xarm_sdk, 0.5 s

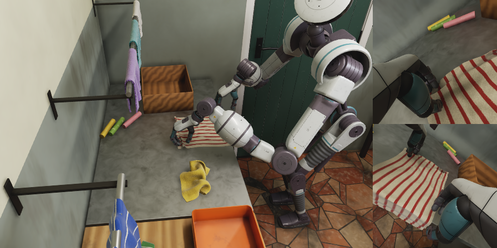R 497 -99 873, -8 1 -100, 100 0 -8, 41, tips 22 27 153, 30 88 154, 6 88 154. L 769 109 820, 0 0 -100, -100 0 0, 29, tips 22 -34 153, 30 -84 154, 6 -83 154. Base. Camera 867 1406 1913, -7 -79 -60, -100 10 -1
right.set_servo_cartesian([497.1, -99.4, 873.4, -175.3, -0.4, 89.7])
right.set_gripper_position(290)
right.move_thumb(21.7, 27.2, 152.8)
right.move_index(29.7, 88.4, 154.3)
right.move_middle(6.0, 88.1, 153.9)
left.set_servo_cartesian([769.2, 108.8, 819.9, 179.8, -0.1, -89.7])
left.set_gripper_position(207)
left.move_thumb(21.7, -34.1, 152.7)
left.move_index(30.1, -84.2, 153.8)
left.move_middle(6.1, -82.8, 154.0)
base.move(0.0, 0.0, 0.0)

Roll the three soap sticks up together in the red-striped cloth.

right.set_servo_cartesian([499.2, -99.0, 914.9, -175.9, -0.4, 89.6])
right.set_gripper_position(291)
right.move_thumb(21.7, 27.3, 152.8)
right.move_index(29.9, 89.0, 154.0)
left.set_servo_cartesian([767.7, 109.7, 820.9, 179.4, 0.1, -89.7])
left.set_gripper_position(229)
left.move_thumb(21.7, -32.0, 153.2)
left.move_index(29.6, -84.5, 154.0)
left.move_middle(6.0, -83.6, 154.7)
base.move(0.1, 0.0, 0.0)
